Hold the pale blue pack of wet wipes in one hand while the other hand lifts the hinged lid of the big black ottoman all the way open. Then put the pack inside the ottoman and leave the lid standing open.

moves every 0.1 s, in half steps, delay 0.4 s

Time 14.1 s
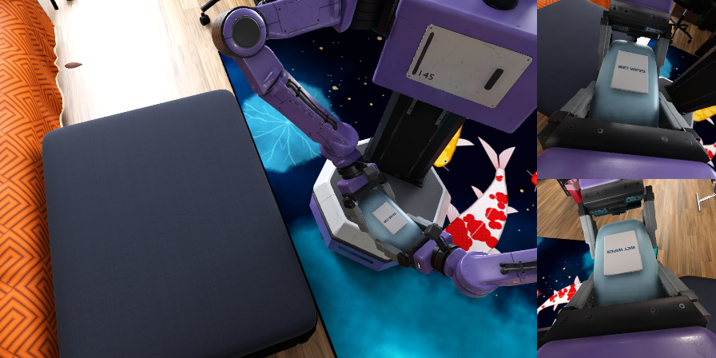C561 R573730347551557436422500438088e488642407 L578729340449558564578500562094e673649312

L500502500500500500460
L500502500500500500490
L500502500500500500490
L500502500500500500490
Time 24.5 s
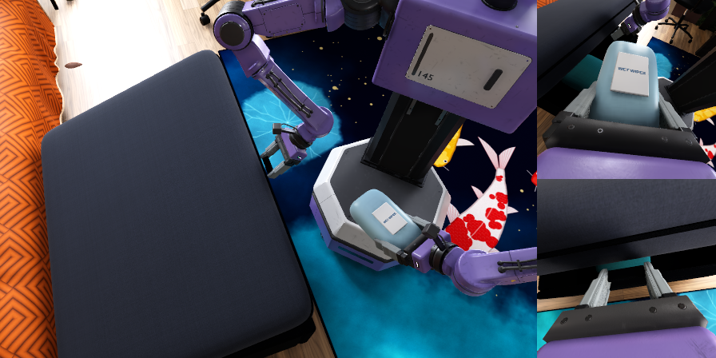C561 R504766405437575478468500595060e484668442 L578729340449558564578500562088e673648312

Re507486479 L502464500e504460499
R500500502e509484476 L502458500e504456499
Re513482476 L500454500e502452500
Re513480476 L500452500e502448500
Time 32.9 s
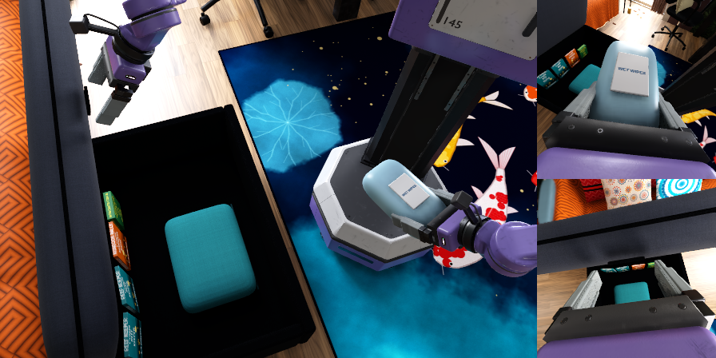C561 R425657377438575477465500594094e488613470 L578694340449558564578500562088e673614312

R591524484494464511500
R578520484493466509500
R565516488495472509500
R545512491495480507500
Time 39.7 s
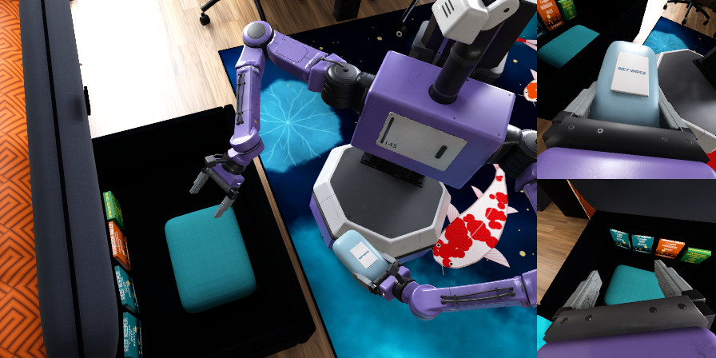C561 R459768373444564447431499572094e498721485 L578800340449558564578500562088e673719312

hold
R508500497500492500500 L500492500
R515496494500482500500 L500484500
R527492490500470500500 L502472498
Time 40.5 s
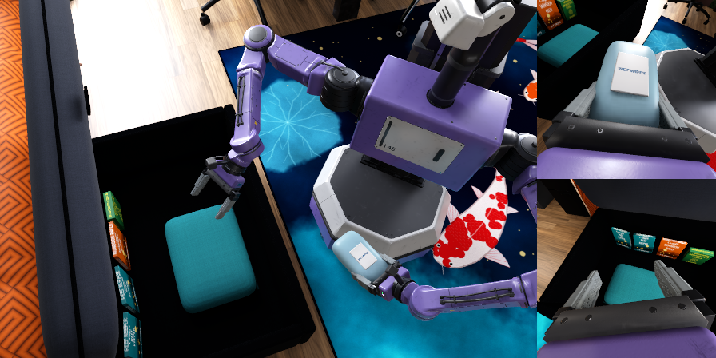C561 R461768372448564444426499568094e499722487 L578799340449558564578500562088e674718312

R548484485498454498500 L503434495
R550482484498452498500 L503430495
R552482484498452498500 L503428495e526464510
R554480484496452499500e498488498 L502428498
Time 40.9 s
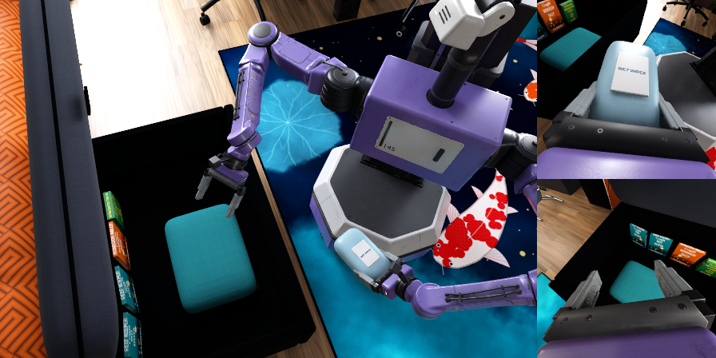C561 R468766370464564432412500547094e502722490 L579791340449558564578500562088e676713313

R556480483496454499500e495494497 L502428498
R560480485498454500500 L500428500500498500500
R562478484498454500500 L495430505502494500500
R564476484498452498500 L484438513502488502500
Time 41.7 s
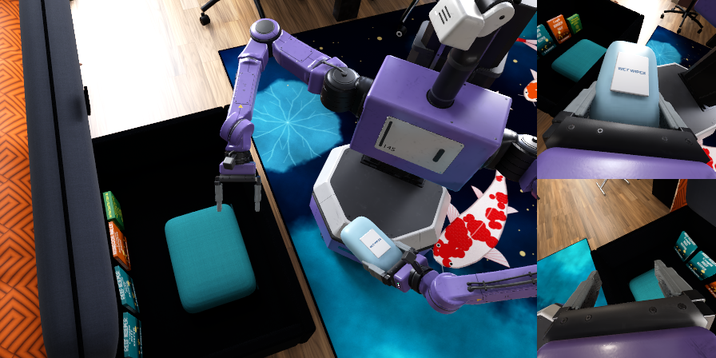C561 R487758365507562422400501492094e501721489 L579766339448558563577500564088e683700316

R580470484498454498500 L475482522502476502500
R584466481498452498500 L484484517500476502500
R588464481498454498500 L494486513500476502500
R592464482498454498500 L501486508500474500500
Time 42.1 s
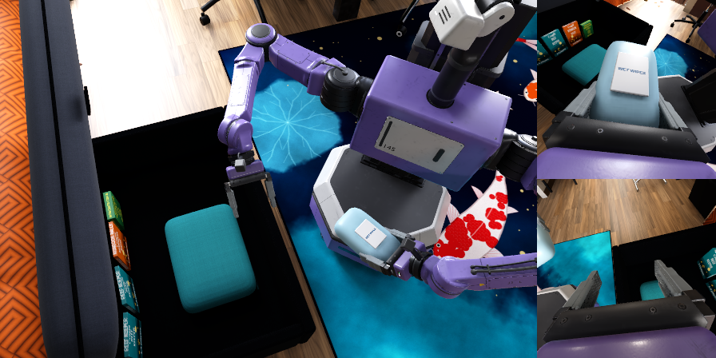C561 R499753362529561426406502465094e497722484 L573759344440558555567500574088e683694318

R596462481498454498500 L508486501502474502500
R600460479498454498500 L517486495502476502500
R602456478498454498500 L523486490500476502500
R604456478498454498500 L527486490500478500500
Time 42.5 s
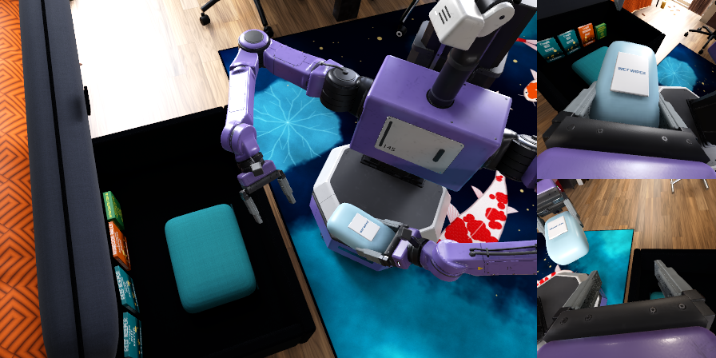C561 R514747359549560437420502440094e491721476 L570756347432558545556500583088e684689321

R602456480496454499500 L528486488500480500500
R598460481496456499500 L526490488500482500500
R590462482498458498500 L523492490500484500500
R575468487498466498500e490480419 L519494491500488500500
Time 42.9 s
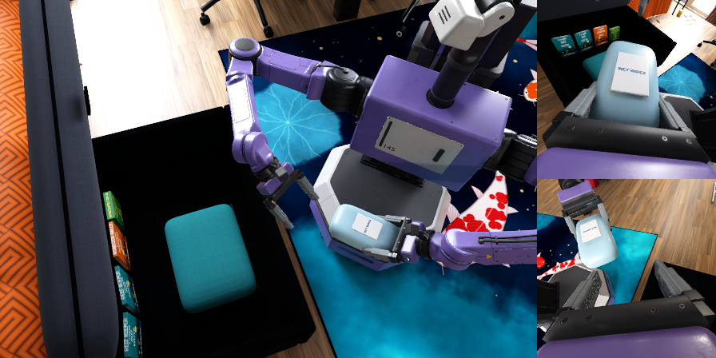C561 R532739355566559452440502420094e485716462 L573753346425557534542500591088e690684325

R557476489498474498500 L515494494500490500500
R534486495
R516494498500494500500
R504500499500498500500
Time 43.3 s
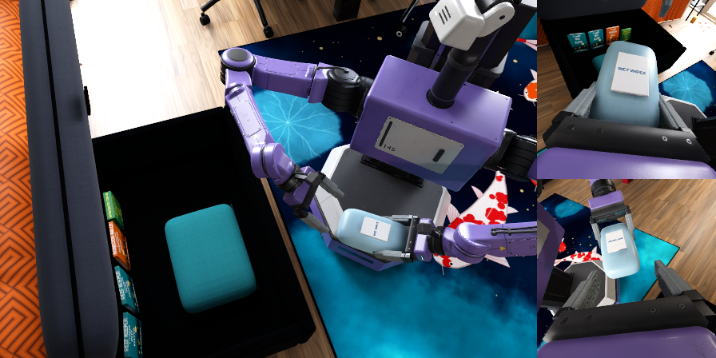C561 R548732352576558471464501407094e482711446 L578751344422557526531500595088e695681330

hold
hold
hold
hold
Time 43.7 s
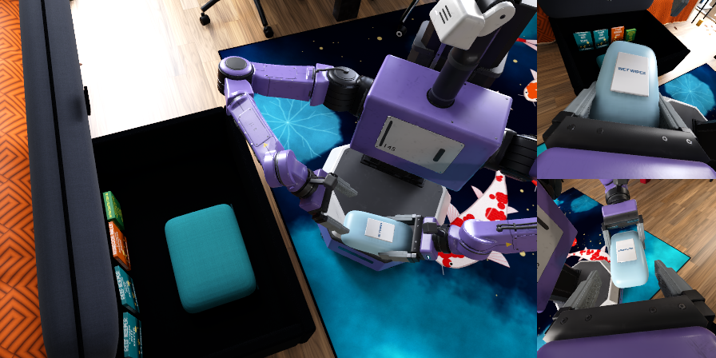C561 R554729351579558477472500404094e481710441 L579751343422558523528500596088e696680331

L500502500
hold
hold
L502502500
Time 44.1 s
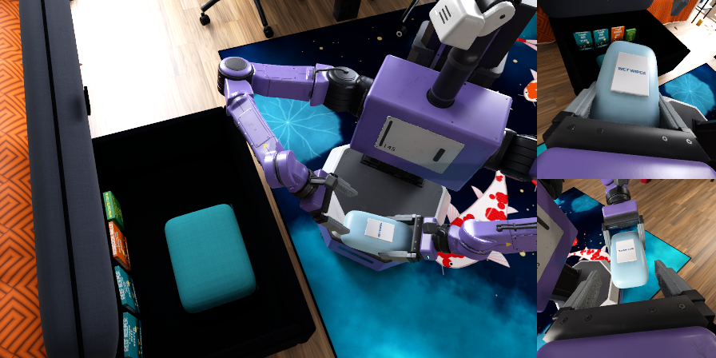C561 R554729351579557478472500404094e481710441 L579751343422558523528500596088e696680331

hold
hold
hold
R500520500
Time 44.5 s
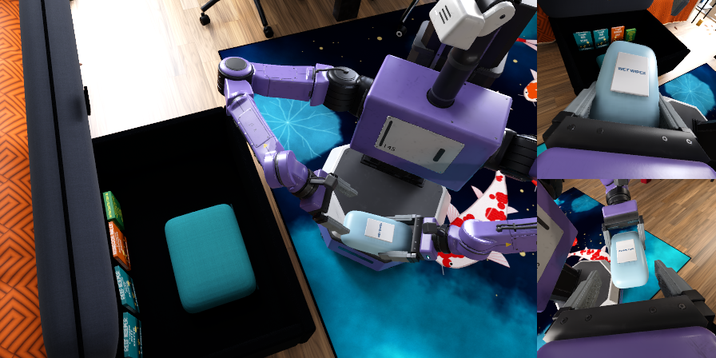C561 R554729351579557477472500404094e481710441 L579751343422558523528500596088e696680331

R502538500
R506558499500502500500
R514566498
R521566495
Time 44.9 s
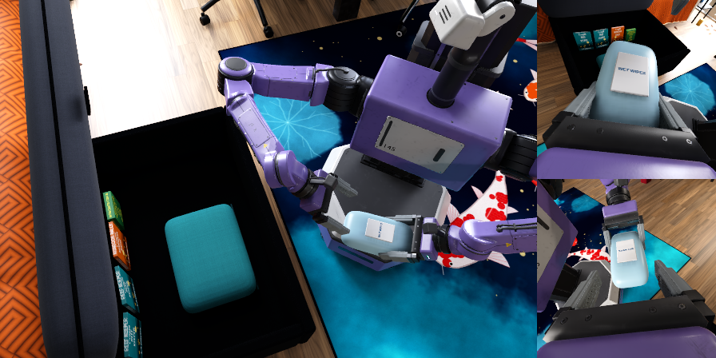C561 R554729351579557477472500404094e481710441 L580751343422558523528500596088e696680331

R529560492
R537552490
R543544489
R545534487
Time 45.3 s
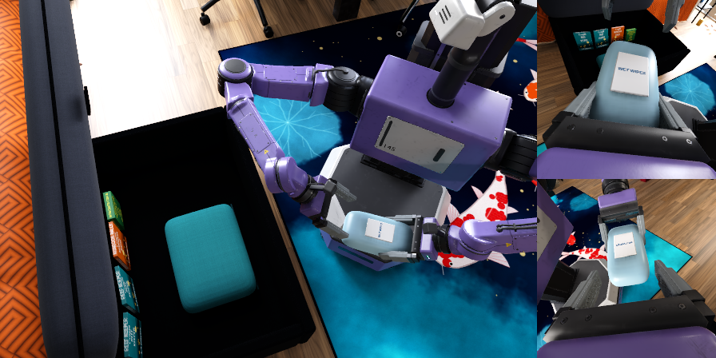C561 R556739350579557477472500404094e481713440 L580751343422558523528500596088e696680331

R547526487
R543518487
R537514490
R527508492
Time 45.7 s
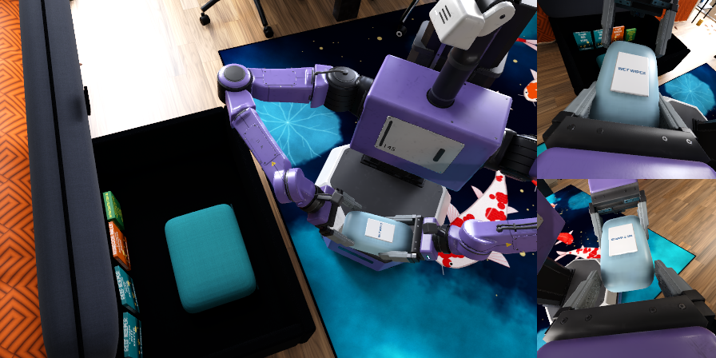C561 R562748348579557477472500404094e481714435 L580751343422558523528500596088e696680331

R519506495
hold
hold
hold
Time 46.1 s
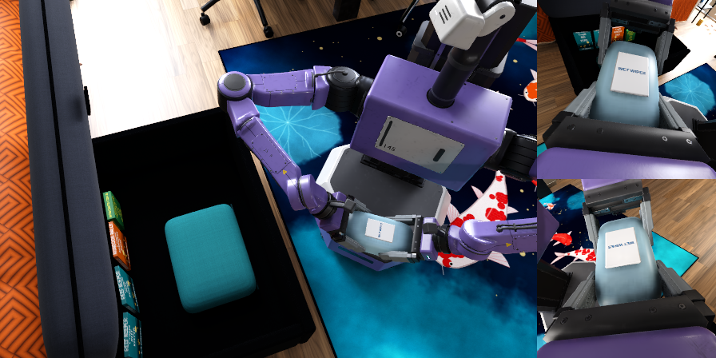C561 R569751346579557477472500404094e482714429 L580751343422558523528500596088e696680331

R500502500500500500460
R500502500500500500460
R500502500500500500490 L500500500500498502500
R500502500500500500490
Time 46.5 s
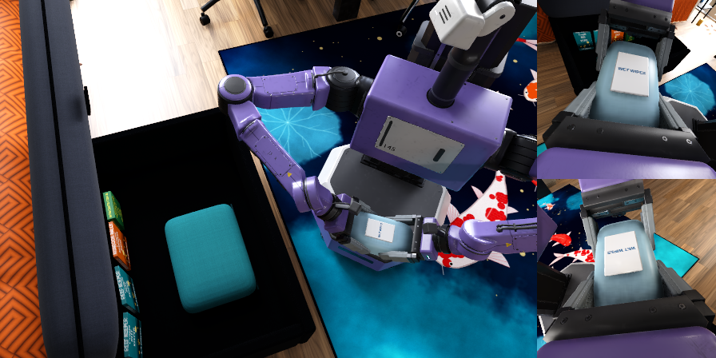C561 R571751346578557477471500404094e482714428 L580751343422558523528500596088e696680331

R500502500500500500490
hold
hold
hold
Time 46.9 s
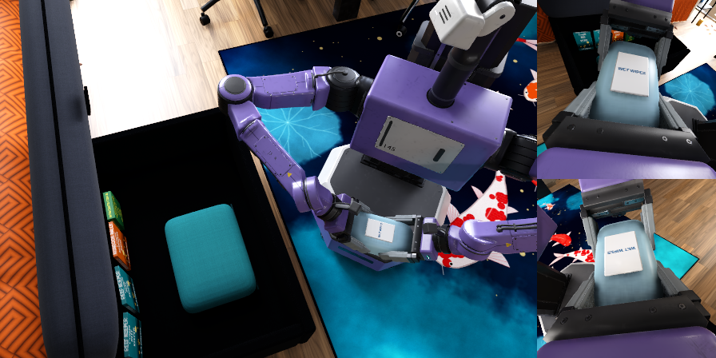C561 R571751346579557477472500404088e482714428 L580751343422558523528500596088e696680331

hold
L498502500500500500510
hold
hold
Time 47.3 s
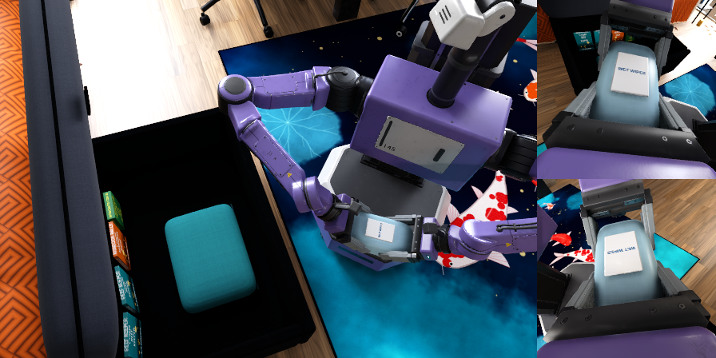C561 R571751346579557477472500404088e482714428 L580751343421557523528500596088e696680331

hold
R490500503 L512500496
R473500508 L529496492e539512518
R448502516500502498500 L550490484
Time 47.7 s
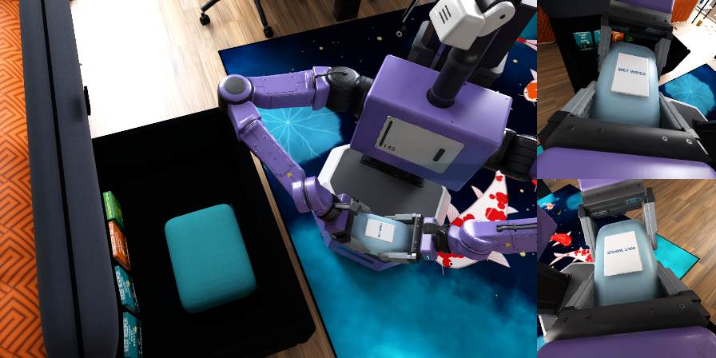C561 R571751346578558477472500404088e482714428 L579751343421557523528500596094e696680331

R422506522500508498500 L566488482
R409512524500514500500 L572486479
R408520520500522500500 L566486482
R412528518500528500500 L557486487502502500500e583582542
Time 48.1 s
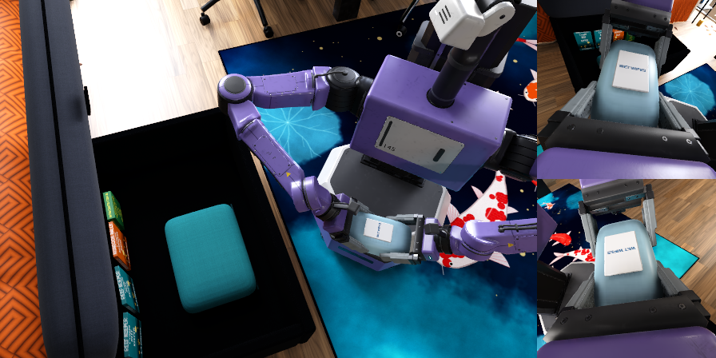C561 R569751346578558477472500404088e481715432 L582750342421557523528500596094e702682333

R413536515500534500500 L547490491e583648526
R411540514500540500500 L541496488500500498500e569686518
R411542512500544500500 L528500486
R407544512500546500500 L515502490
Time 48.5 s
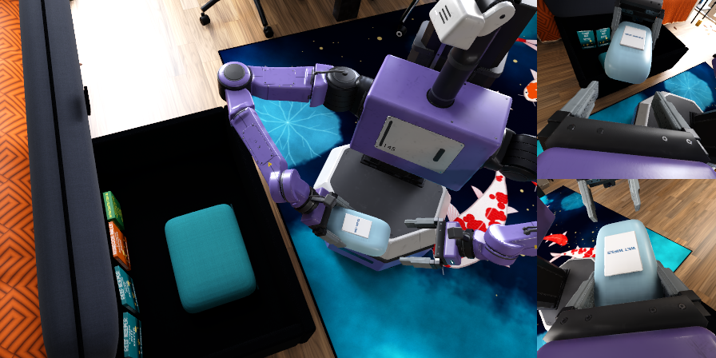C561 R553753350576557469463500407088e481717447 L594747339421557523528500596094e716689342

R405544514500546500500 L506502497
R405546516500546500500
R407544516500546500500
R407544516500546500500
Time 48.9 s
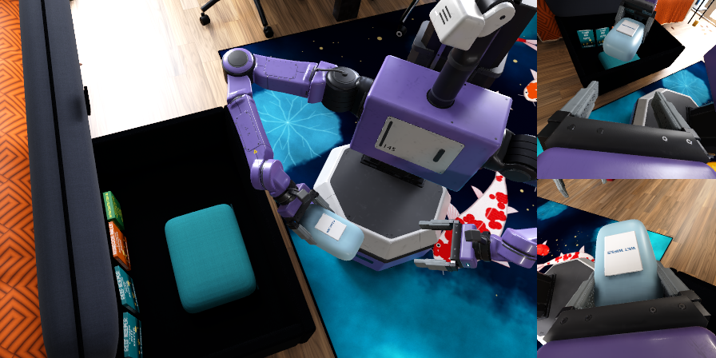C561 R538760352566557452441500419088e485719462 L601746337421557523528500596094e725714345

R405544514500546500500
R405544516500544500500
R403544517500544500500
R404544519498544500500e518494528
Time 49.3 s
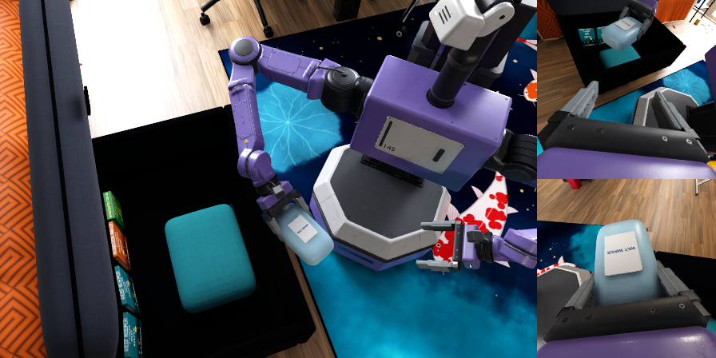C561 R521768355550557435421500439088e490720474 L601746337421557523528500596094e725715345

R402548519500546500500
R402552521500546500500
R400562521500546500500
R396572522498546500500
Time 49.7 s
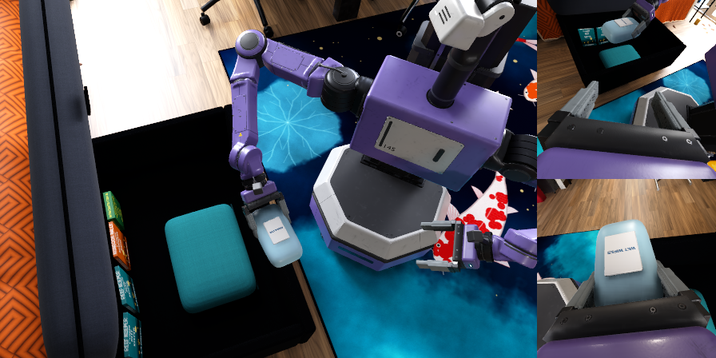C561 R504775358531558424407500463088e494721480 L601746337421557523528500596094e725715345

R396582522500542500500
R402592523500538500500
R410602522500532502500
R420610520500526502500
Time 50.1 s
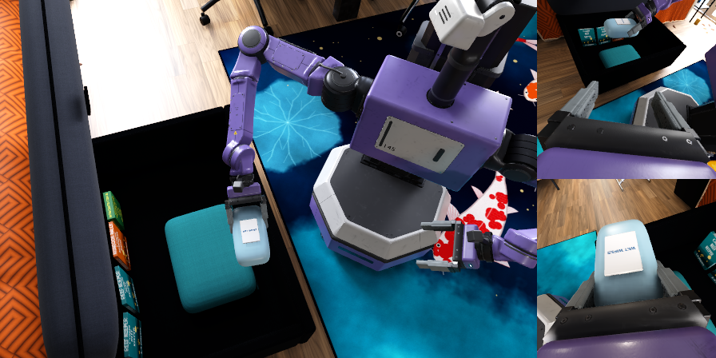C561 R487785361508558419400500490088e494720481 L601746337421557523528500596094e725715345

R430616519500518502500
R438620518500510500500
R451626513
R461628510500498500500
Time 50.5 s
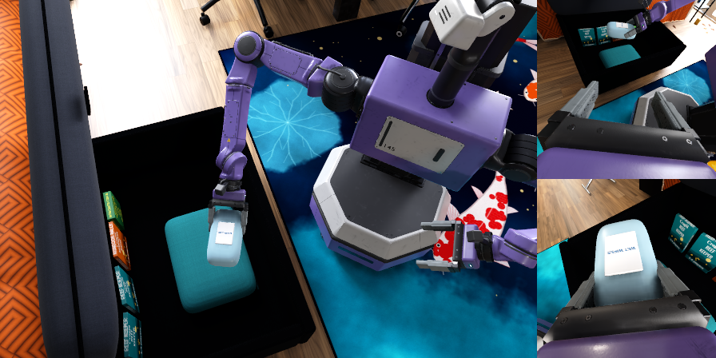C561 R470801365490557419401500513088e490721474 L601746337421557523528500596094e725715345

R469632509500494502500e483558399
R473630506500492502500e495574402
R479624505500492500500
R482610503500492500500
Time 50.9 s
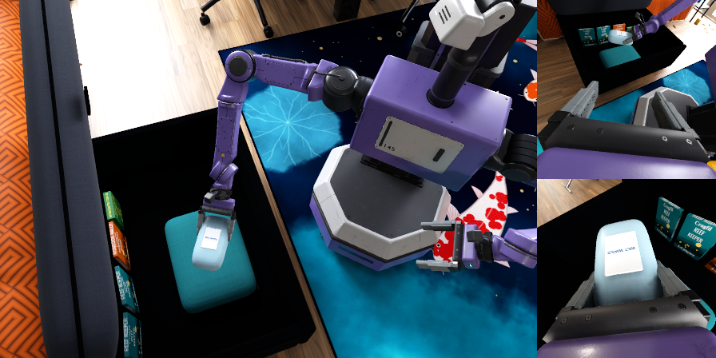C561 R459822367485557419402501519088e484726458 L601746337421557523528500596094e725715345

R488588502500492500500
R492566501
R496540501
hold
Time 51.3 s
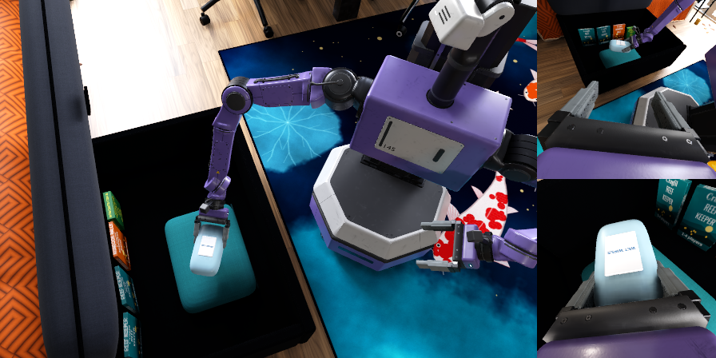C561 R454844369489557419401500514088e485741441 L601746337421557523528500596094e725715345

hold
hold
hold
hold
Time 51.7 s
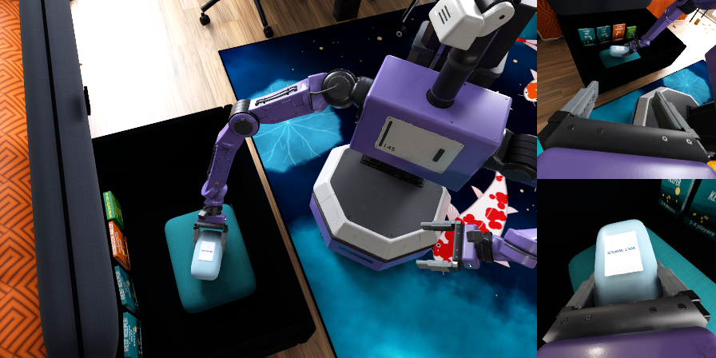C561 R453855369491557419401501511088e488749435 L601746337421557523528500596094e725715345

R498500498
hold
R498500500
hold
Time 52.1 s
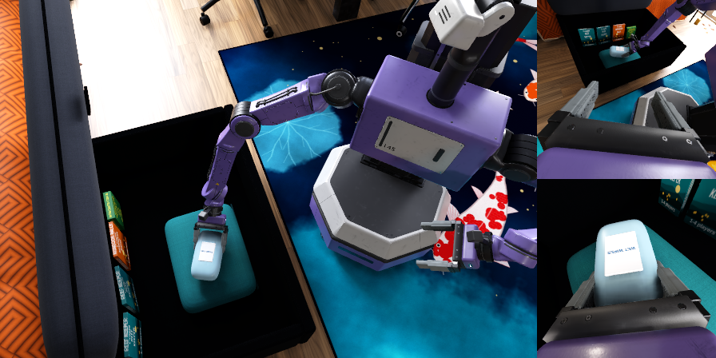C561 R453855369491557419401500511088e488749435 L601746337421557523528500596094e725715345

hold
hold
R498502500
R498506500
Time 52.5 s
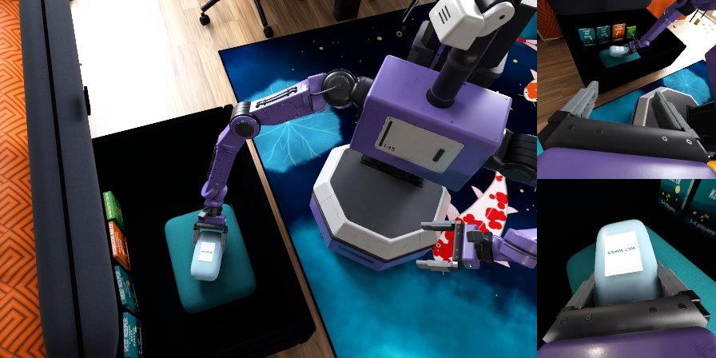C561 R453855369491557419401500511088e488749435 L601746337421557523528500596094e725715345

R500510500
R500514500
R500514498
R500514500
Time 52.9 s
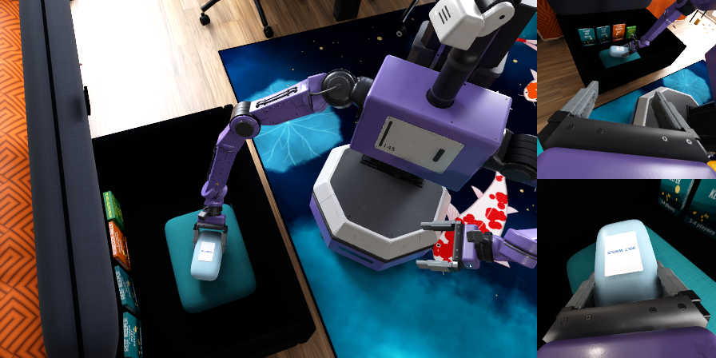C561 R453855369491557419401500511088e488749434 L601746337421557523528500596094e725715345

R500514500
R500514500
R500516500
R500502500500500500500
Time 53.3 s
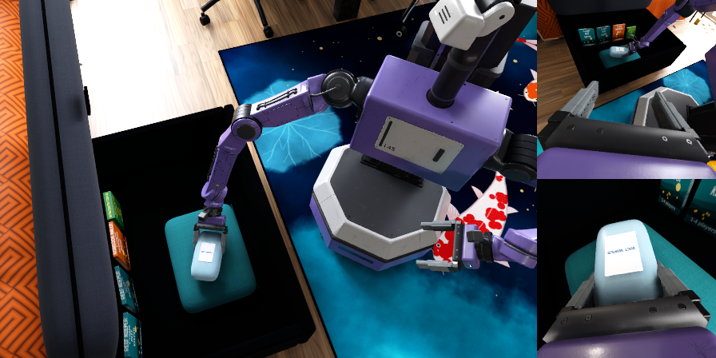C561 R453858369491557419401500511088e490752433 L601746337421557523528500596094e725715345

R500502502
hold
hold
hold
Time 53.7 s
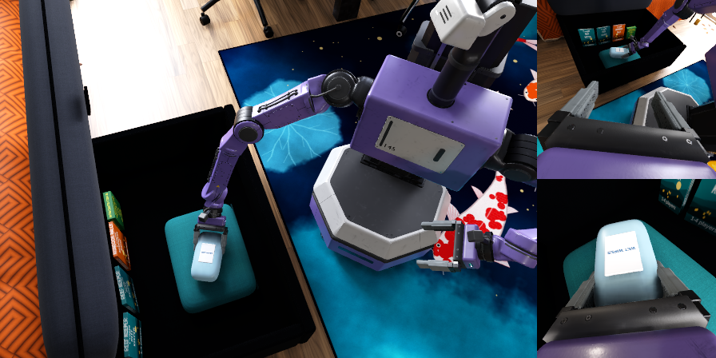C561 R453858369491557418401500511088e490753433 L601746337421557523528500596094e725715345

hold
R500504500500500500510
hold
hold
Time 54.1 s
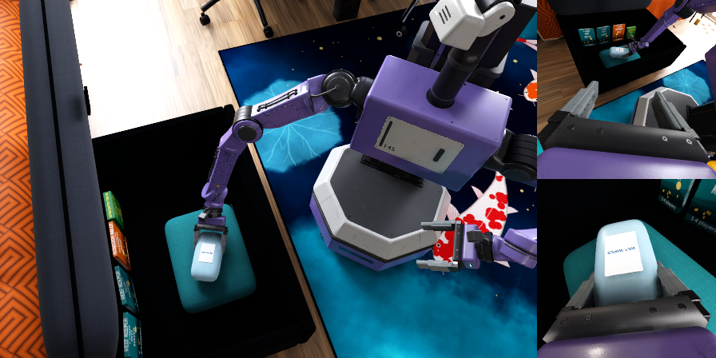C561 R453858369491557419401500511088e490752433 L601746337421557523528500596094e725715345

hold
R499496504
R500488514
R502474528
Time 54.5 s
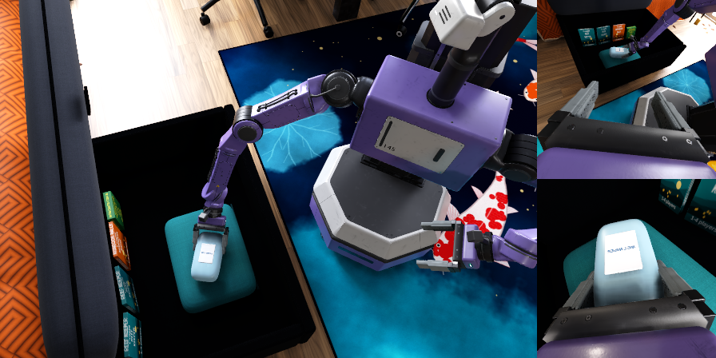C561 R453858369491558419401500511094e490752433 L601746337421557523528500596094e725715345

R503458544
R504442556
R508424564
R508412564
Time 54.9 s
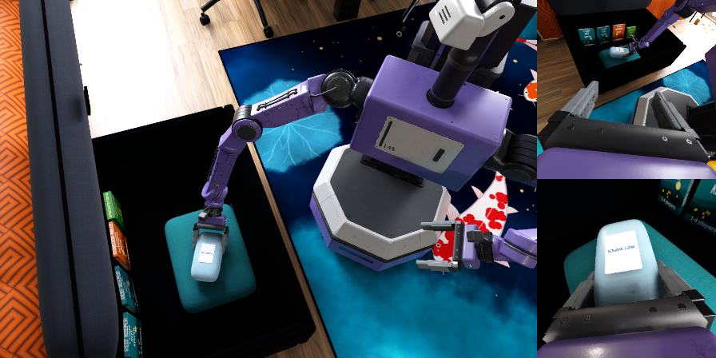C561 R453857370491557419401500511094e488749436 L601746337421557523528500596094e725715345

R509402561
R508396553
R507392547
R507390543
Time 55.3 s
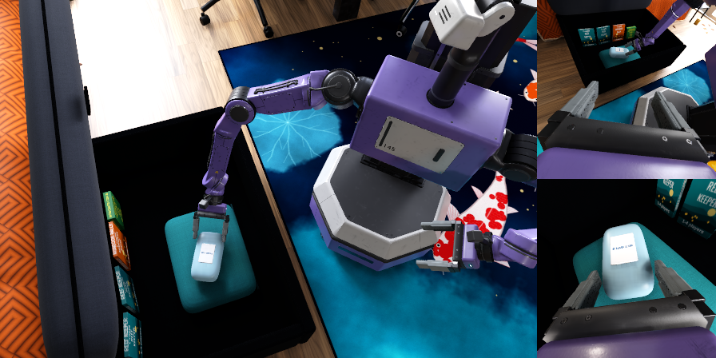C561 R454846380490558419401500512094e484736449 L601746337421557523528500596094e725715345

R504390542
R502390540
R502394538e553436571
R501404534e542432548
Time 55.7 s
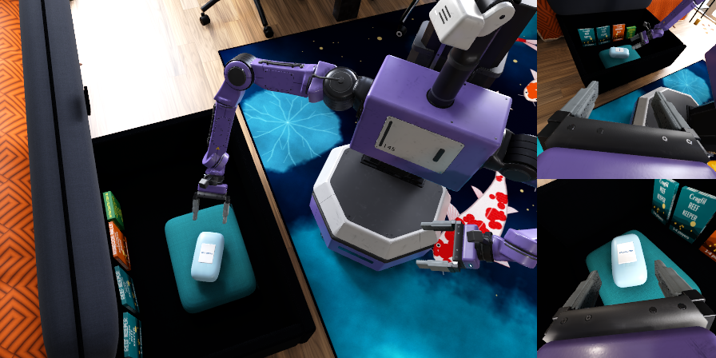C561 R455827389490558419401500512094e488723471 L601746337421557523528500596094e725715345

R502420528
R503444520
R502470512
hold
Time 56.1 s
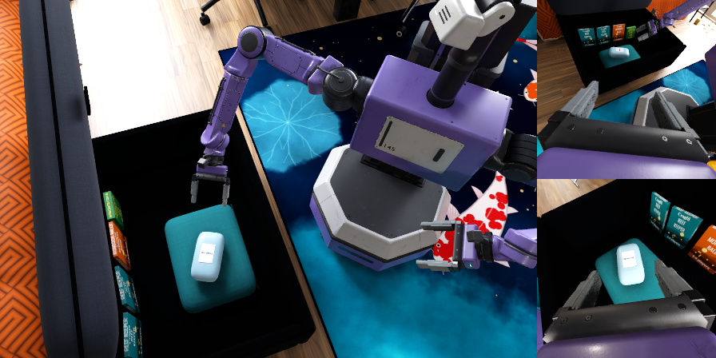C561 R456808397490558419401500512094e498713485 L601746337421557523528500596094e725715345

hold
hold
hold
hold
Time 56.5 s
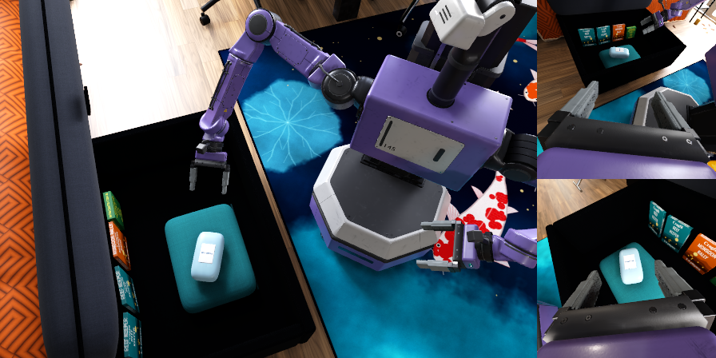C561 R456798400491558419401500511094e501708488 L601746337421557523528500596094e725715345

R500504500
hold
hold
hold
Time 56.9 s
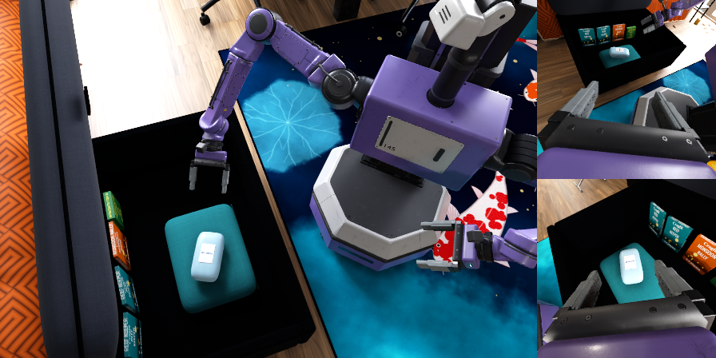C561 R456798400491557419401500511094e501708488 L601746337421557523528500596094e725715345

hold
hold
hold
hold
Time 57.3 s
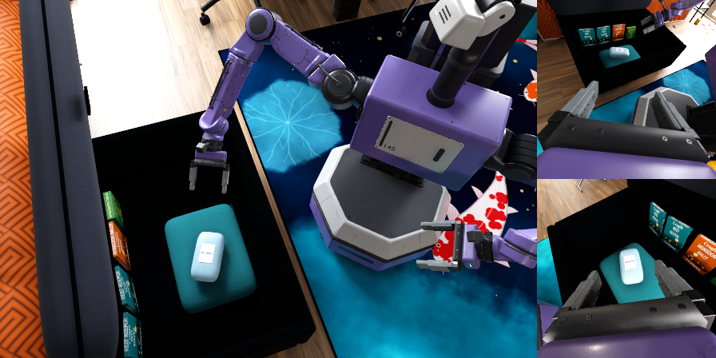C561 R456798400491557419401500511094e501708488 L601746337421557523528500596094e725715345

hold
hold
hold
hold
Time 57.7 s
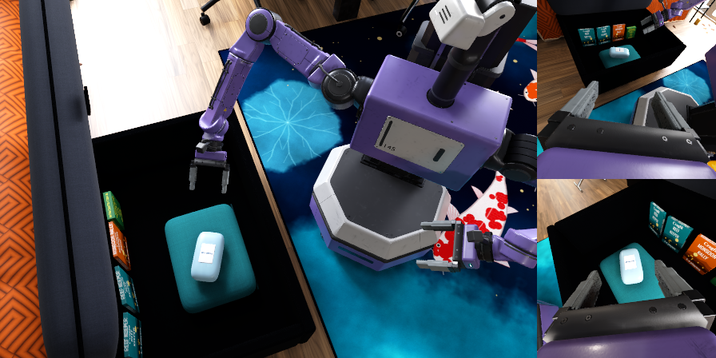C561 R456798400491557419401500511094e501708488 L601746337421557523528500596094e725715345

hold
hold
hold
hold
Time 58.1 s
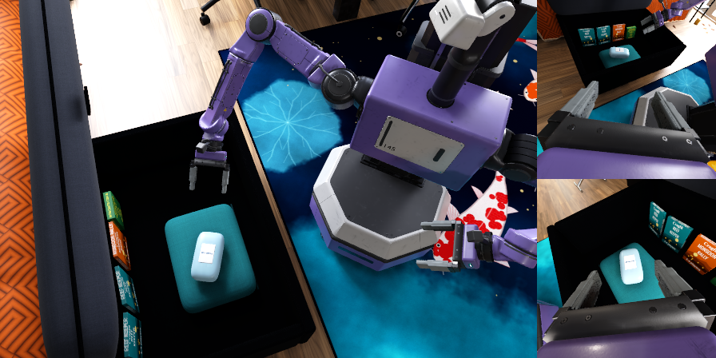C561 R456798400491557419401500511094e501708488 L601746337421557523528500596094e725715345

hold
hold
hold
hold
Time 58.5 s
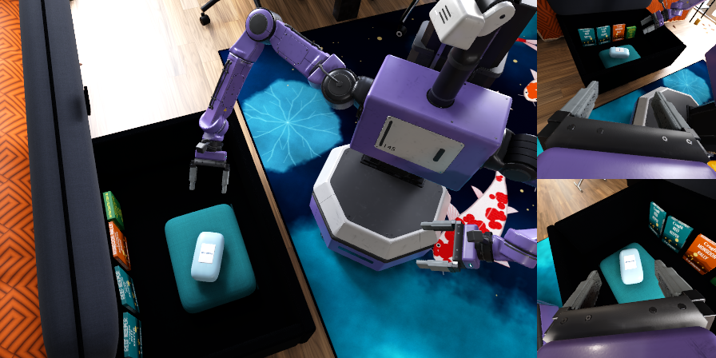C561 R456798400491557419401500511094e501708488 L601746337421557523528500596094e725715345

done
